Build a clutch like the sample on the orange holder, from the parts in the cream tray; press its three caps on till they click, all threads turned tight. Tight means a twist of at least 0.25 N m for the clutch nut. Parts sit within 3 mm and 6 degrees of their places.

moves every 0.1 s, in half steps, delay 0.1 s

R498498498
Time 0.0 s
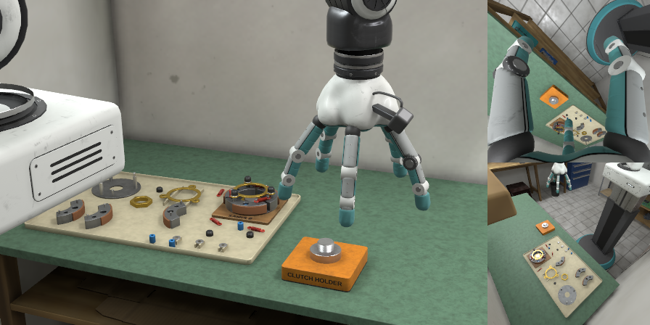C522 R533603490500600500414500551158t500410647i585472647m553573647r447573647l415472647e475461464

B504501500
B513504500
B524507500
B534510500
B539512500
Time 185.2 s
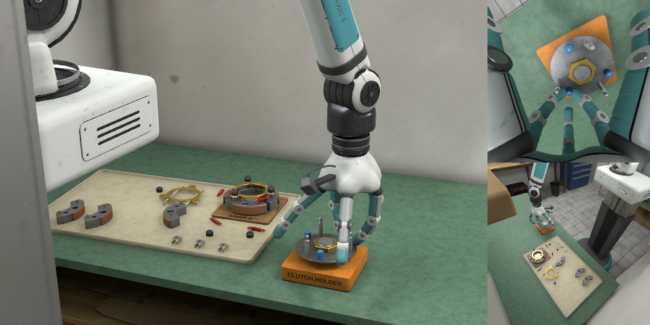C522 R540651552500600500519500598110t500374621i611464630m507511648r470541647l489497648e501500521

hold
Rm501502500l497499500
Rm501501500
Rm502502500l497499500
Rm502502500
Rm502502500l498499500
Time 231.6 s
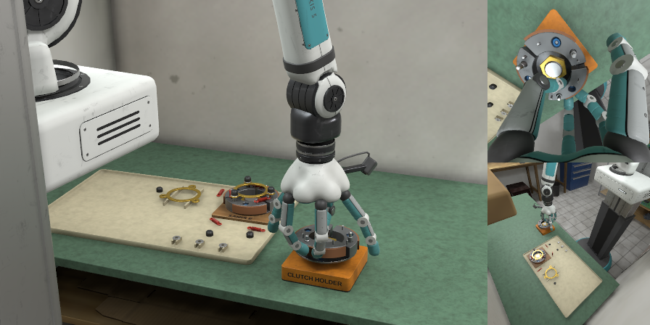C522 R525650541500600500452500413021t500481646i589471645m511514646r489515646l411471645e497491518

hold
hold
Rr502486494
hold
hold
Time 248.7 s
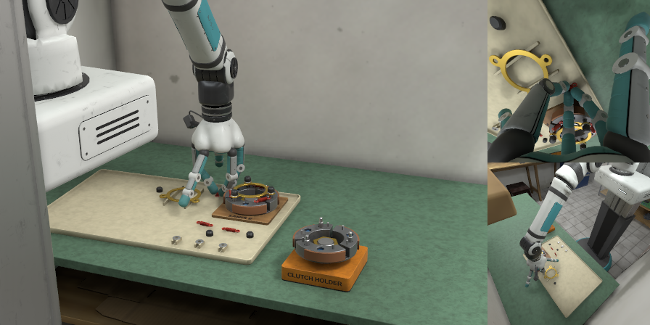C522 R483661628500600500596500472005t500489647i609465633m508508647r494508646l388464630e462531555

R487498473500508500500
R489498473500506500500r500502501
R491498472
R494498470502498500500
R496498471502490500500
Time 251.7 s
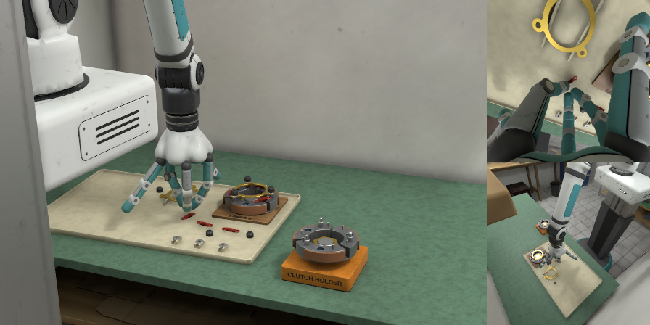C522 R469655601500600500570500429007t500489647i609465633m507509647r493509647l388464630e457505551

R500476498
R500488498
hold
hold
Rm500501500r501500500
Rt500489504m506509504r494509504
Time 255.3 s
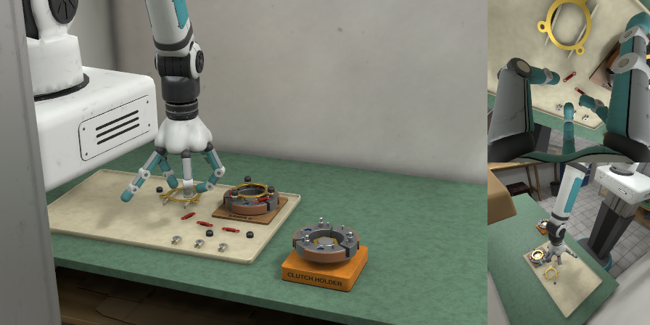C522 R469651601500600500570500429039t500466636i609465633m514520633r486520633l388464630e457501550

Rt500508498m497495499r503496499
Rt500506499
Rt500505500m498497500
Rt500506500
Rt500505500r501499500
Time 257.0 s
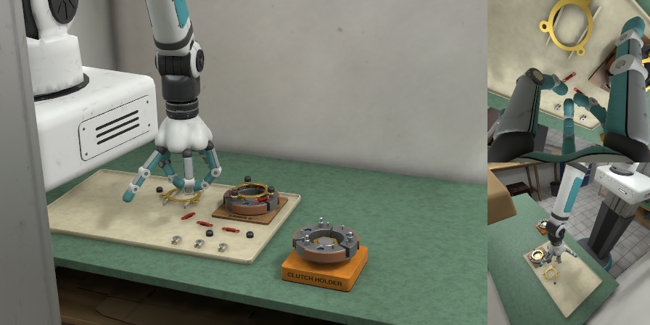C522 R469651602500600500574500433016t500484632i606466636m510513632r491513633l388464630e457501550

R500500498
R500498498
hold
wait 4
R500522498
R500546498
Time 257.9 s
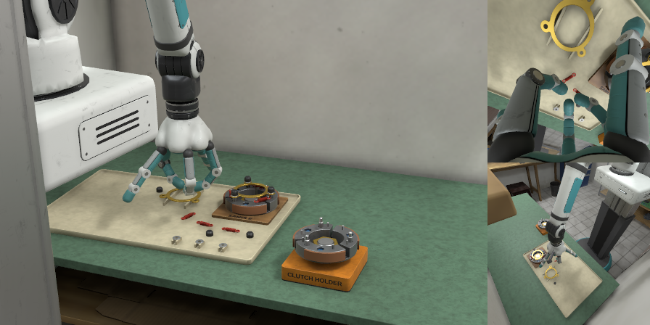C522 R469651602500600500575500434017t500484633i606466636m510514633r490513632l388463629e457501550

R501550496
R500538498
R501528496
R501520496
R501514496
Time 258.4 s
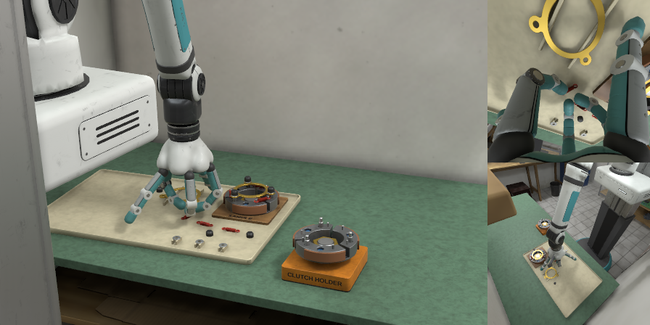C522 R469662602500600499575500434017t500484633i606466636m510514633r490513632l388463629e458511553

R500508500
R500504498
Ri505498495
Ri506498495
R500498498i506498494
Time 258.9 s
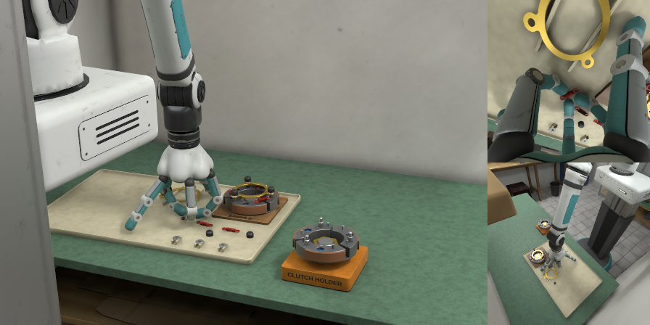C522 R469665602500600500575500434017t500483633i606466635m510514633r490513632l388463629e458513553

Rt500502500i507498493m499498500r501499500
Rt500505500i504498496m497496500r503496500
Rt500505500m497496500
Rt500505500i503499497m497496500r503496500
Rt500505500m497495500r503496500
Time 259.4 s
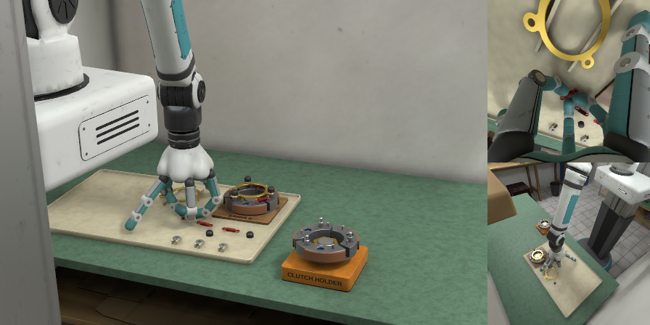C522 R469665602500600500575500434010t500487633i610464631m508511633r492511633l388463629e458513553

Rt500505500m497495499r503496500
Rt500501499m499499498r501499499
Rt500503497i501500499m498497496r502498497l503501503
Rt500503496i497501502m497497495r502497496l506502505
Ri496501504
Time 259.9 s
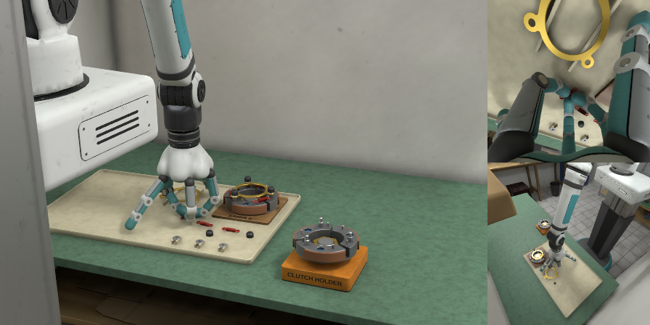C522 R469665602500600500575500434006t500490633i610464632m507509634r493509634l388464630e458513553

Ri496501503r502497497l506502505
Ri497501503l506502505
Ri496501503m497497497l506502505
Rl506502504
R501490496l506502504
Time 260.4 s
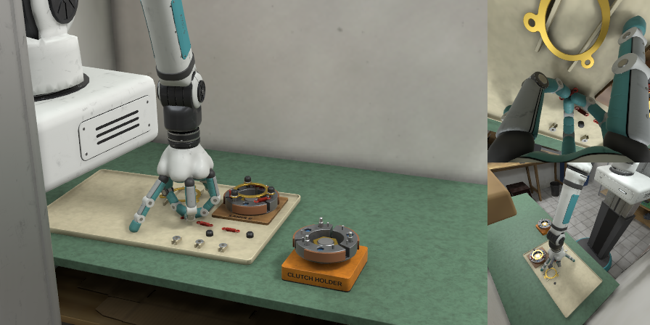C522 R469665602500600500575500434006t500490632i606466636m507509633r493509633l395466636e458513553

R504482493500498500500l506502504
R513472486500494500500l506502504
R525464476500490500500
R538462463500486500500
R549462448500480500500
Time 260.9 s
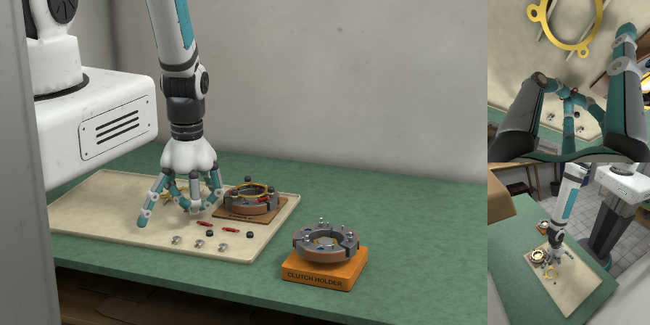C522 R472660599500600500578500437006t500490632i600467640m507509633r493509633l403469642e459507551

R561460437500476500500
R569462428500472500500
R572466424500470500500
R574470425500470500500
R576472423498470500500
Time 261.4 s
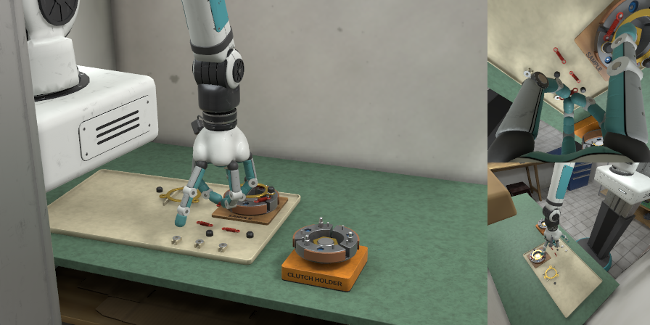C522 R489650582500600501591500458006t500490632i600467640m507509633r493509633l404469642e471495542

R577476421498470500500
R575480421500470500500
R574484423500470500500
R569490430498472500500
R559496438498476500500
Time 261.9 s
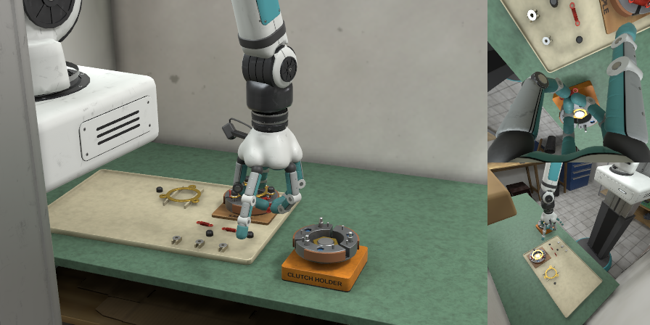C522 R510644561499600501599501485006t500490632i600467640m507509633r493509633l404469642e484488528

R546506452500480498500
R531514467500486498500
R514514482
R503510494r503498498l501500500
R500504498
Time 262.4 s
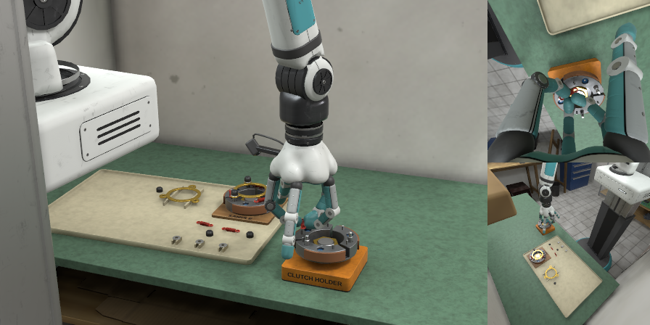C522 R521646550500600500600500501006t500490632i600467640m507509633r493509633l404469642e492489522

Rl502500501
hold
Rr502497497
hold
hold
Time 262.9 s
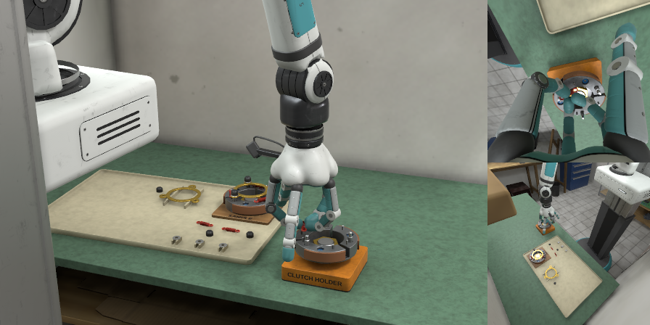C522 R521647550500600500600500501006t500490632i600467640m507509633r493509633l406469643e493490522

hold
R498498500
hold
hold
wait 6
R498508498500498500500
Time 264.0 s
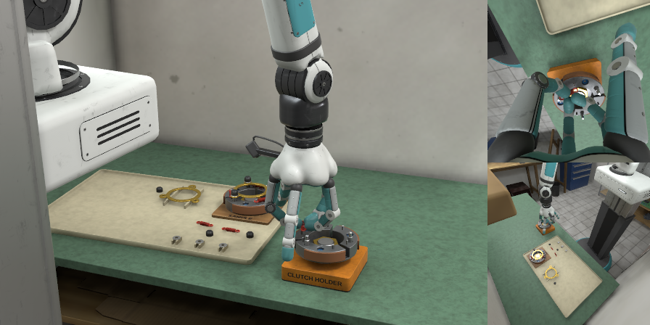C522 R521647550500600500600500501006t500490632i600467640m507509633r493509633l407469643e492490523

R498516498
R498514500
R500508500
R498508498
R498508498t500502499r503497497
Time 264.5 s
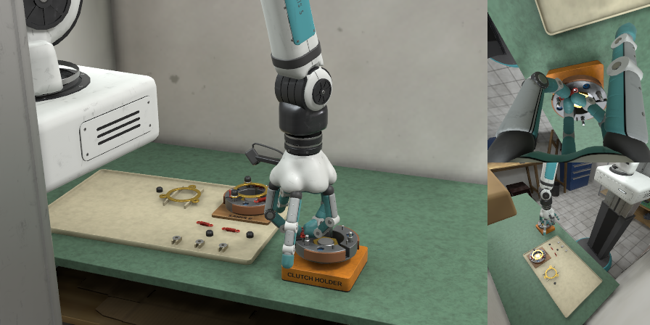C522 R521650550500600500600500502006t500490632i600467640m507509633r493509633l407469643e493492524

hold
R500500498
hold
hold
Ri501500499r502498498
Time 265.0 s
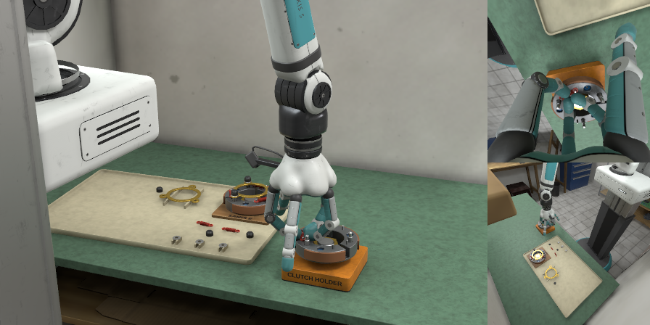C522 R521651550500600500600500502006t500490632i600467640m507509633r493509633l407469643e494493524

Rt500501499i501500500m499499499r501499499
Rt500499500m500501500r500501500
Rm501501500
Rt500498500m501501500r499501500
Rm501501500r499501500
Rt500496500m502503500r498503500
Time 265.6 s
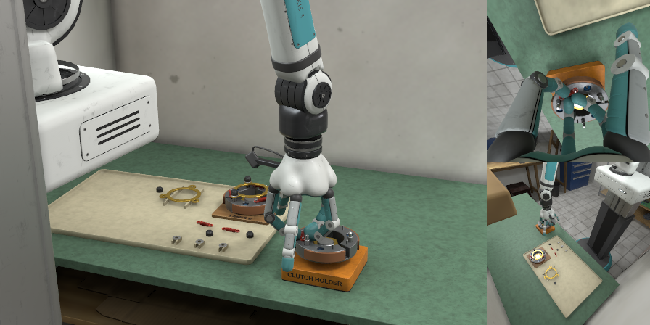C522 R521651550500600500600500502008t500489632i600467639m508510633r493510633l407469643e494493524

Rt500495500i503499498m502503500r498503500l495498497
Ri507498494l488496492
Ri509497493l487496491
Ri508497493l488497491
Ri506498495l491498493
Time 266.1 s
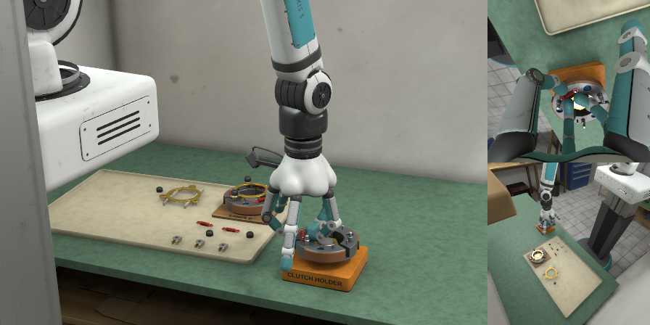C522 R521651550500600500600500502016t500484632i606466635m510513633r490513633l397466637e494493524

Ri504499497l493498495
hold
hold
R498484498
R498466500i502499498l499500498
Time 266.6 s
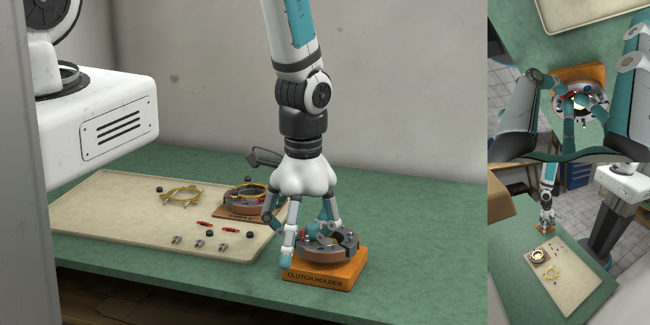C522 R521651550500600500600500502017t500484632i611464631m510513633r490513633l388464630e494493524

R498450502500496500500
R490446508500490500500l497499497
R469462533500468500500i501500499
R448482559500446500500l496499496
R437502573500434500500l497499497
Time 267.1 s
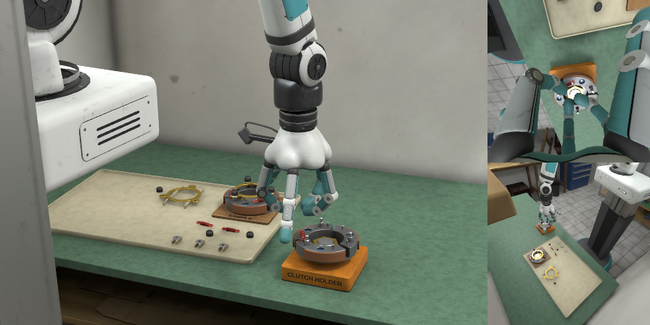C522 R518640554500600500599500514017t500484632i613463629m510513633r490513633l389464631e488485523

R432512578500430500500
R432520576500428502500i502499498
R434524575500430502500
R440528566502438500500
R448528555502446500500i500500499
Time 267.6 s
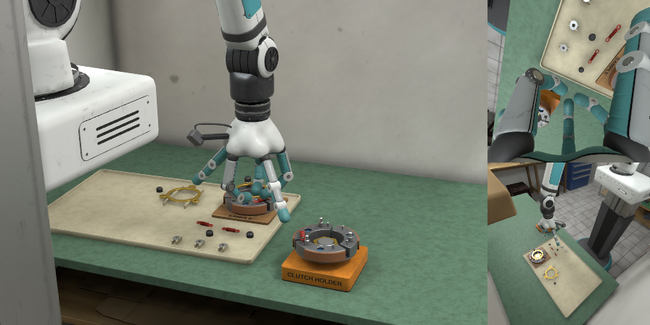C522 R499644575500600499569501572017t500484632i612464630m510513633r490513633l388464630e476490536

R463524542502460500500
R476520528502474500500
R487514514502486502500
R495508503i500500501
R500502498500498500500
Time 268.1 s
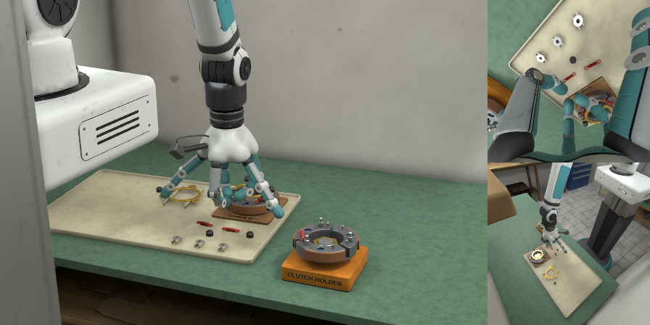C522 R490651586500600500541500591017t500484632i612464629m510513633r490513633l388464630e471497543

Ri500500501
hold
hold
Ri501500499
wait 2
R501498496
Ri502499498
hold
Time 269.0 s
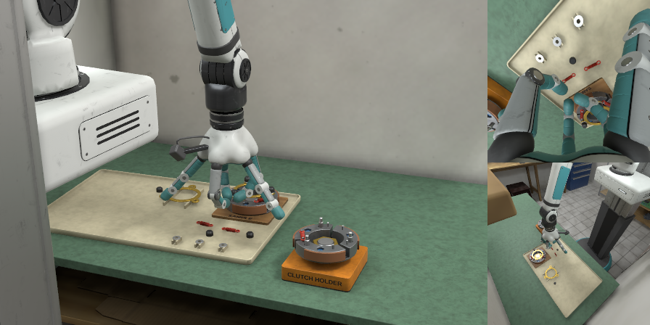C522 R490651586500600500540500591017t500484632i611464631m510513633r490513633l388464630e471498543

hold
hold
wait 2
R502522498
R502546498502498500500
R501548496
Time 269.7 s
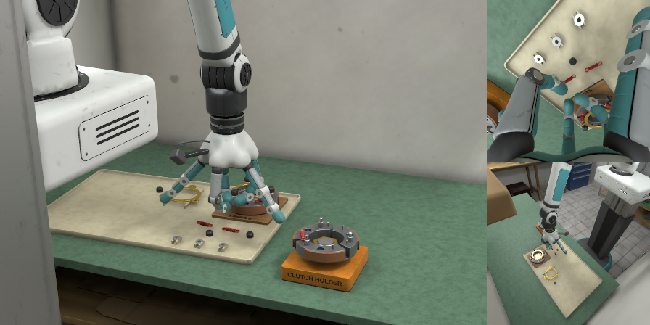C522 R490655586500600500540500592017t500484632i613463629m510513633r490513633l388464630e471499544

R501538496
R500528498
R500522498
R500514498
R500508498
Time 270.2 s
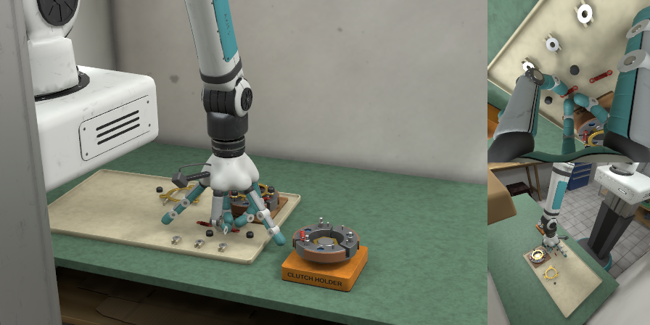C522 R490664586500600500540500592017t500484632i613463629m510513633r490513633l388464630e473508547

R500502498
hold
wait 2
Rt500503501m497497500r502497500l499500499
Rt500504501m496496500r503496500
Rt500505500m496496499
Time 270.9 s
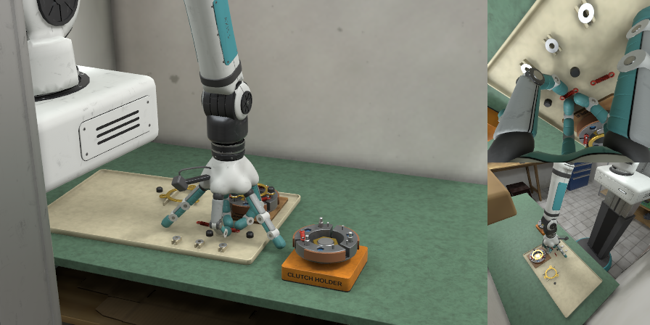C522 R490665586500600500540500592016t500484632i613463629m510513633r491513633l388464630e473509547

Rt500505499m497495499r503495499
Rt500505499m497495499r503495499l498499498
Rt500501500m498497500r502498500
Rt500501499i499500501m498498498r502499498l499499499
Rt500503497i496501504m498497496r503497496l503501502
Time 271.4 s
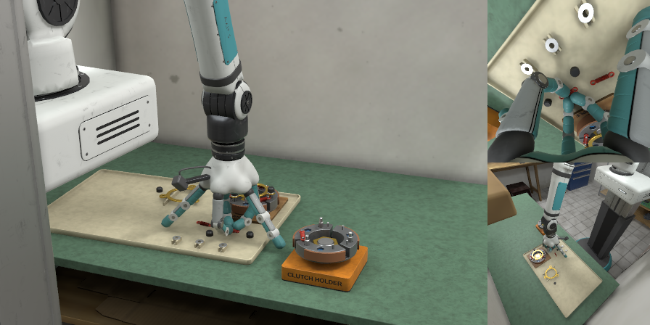C522 R490665586500600500540500592005t500489633i613463629m506508634r493509634l388464631e473509547

Ri493502506l506502505
Rt500504498i493503506m497496497l506502505
Ri494502505l506502505
Ri494502505r503496497l506502505
Ri494502505l506502504
